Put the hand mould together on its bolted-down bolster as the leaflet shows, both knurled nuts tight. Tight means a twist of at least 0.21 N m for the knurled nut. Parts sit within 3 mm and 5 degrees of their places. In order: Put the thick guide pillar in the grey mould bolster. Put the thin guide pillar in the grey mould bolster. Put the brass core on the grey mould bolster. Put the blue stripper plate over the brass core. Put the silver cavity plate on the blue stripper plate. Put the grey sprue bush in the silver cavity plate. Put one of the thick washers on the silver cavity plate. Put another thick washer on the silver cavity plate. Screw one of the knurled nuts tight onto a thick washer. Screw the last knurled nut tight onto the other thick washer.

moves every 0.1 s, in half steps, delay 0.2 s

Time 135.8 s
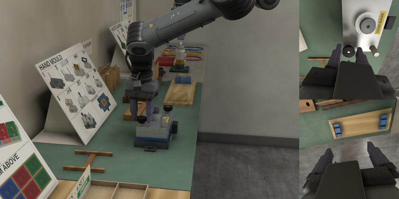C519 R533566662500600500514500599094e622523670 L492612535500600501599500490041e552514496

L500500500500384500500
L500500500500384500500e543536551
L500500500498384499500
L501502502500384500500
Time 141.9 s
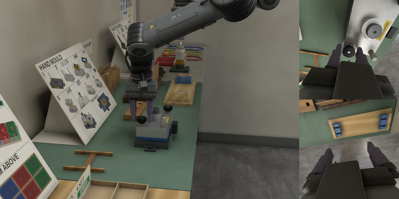C519 R533566662500600500514500599094e622523670 L492612535500600501599500512041e553515497

L499500502500384500500
L500500500498384499500
L498500499498384499500
L500500500500384500500
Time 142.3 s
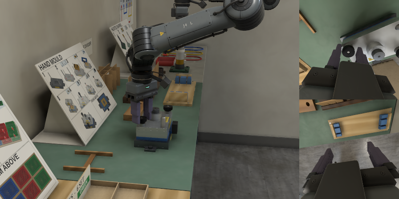C519 R533566662500600500514500599094e622523670 L492613535500600501562500579041e560521504

L500500500500384500500
L500500500498384499500
L499500502498386499500
L500500500500386500500
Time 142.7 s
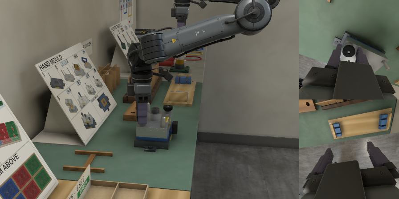C519 R533566662500600500514500599094e622523670 L492613535500600500477500597041e569527518

L498500499499384502500
L498500499498384501500
L498498499498386501500
L498498499498384501460
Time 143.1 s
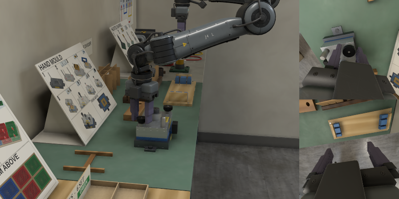C519 R533566662500600500514500599094e622523670 L492613535500600500410500543041e576530533

L498500501500386500500
L498500501500394500500
L498500499498436501500
L500500500498480499500
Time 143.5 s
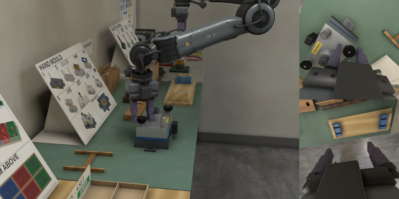C519 R533566662500600500514500599094e622523670 L493613535501600501410501457035e578531544

L500500500498498499500
hold
hold
L500500500500552500500e501500475
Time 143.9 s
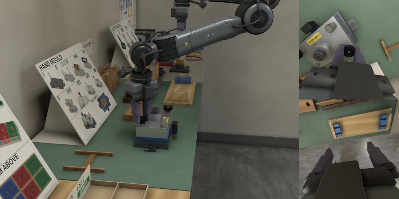C519 R533566662500600500514500599094e622523670 L492613535500600500420500440029e578531546

L500500500500600500500
L500500500500616500500
L500500500500618500500
L500500500499620502500
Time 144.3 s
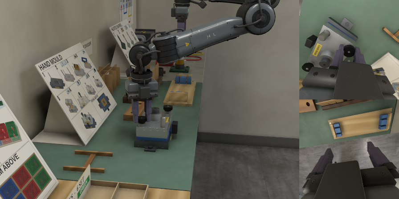C519 R533566662500600500514500599094e622523670 L492613535500600500401500484029e578531542

L498500499499618502500e482494442
L498500499500618500500
L498500501499620502500
L498500501499620502500
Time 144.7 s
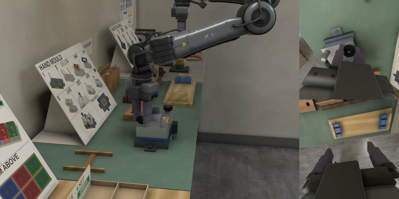C519 R533566662500600500514500599094e622523670 L492613535500600500426500567029e576530532

L498500501500618500500
L498500501500618500500
L498500501500618500500
L498500501502620501500
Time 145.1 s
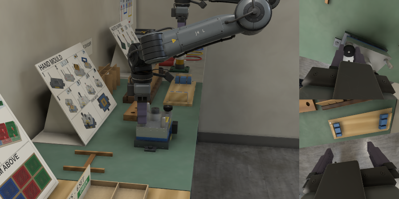C519 R533566662500600500514500599094e622523670 L492613534500600500517500599029e567526514

L499500504502620501500
L499500504502618501500
L499500504502618501500
L499500504502618501500
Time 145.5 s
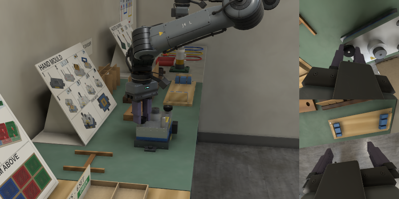C519 R533566662500600500514500599094e622523670 L492613534500600500582500557029e560521504

L501500504502616501500
L501500504502616501500
L501500502502616501500
L501500502500616500500
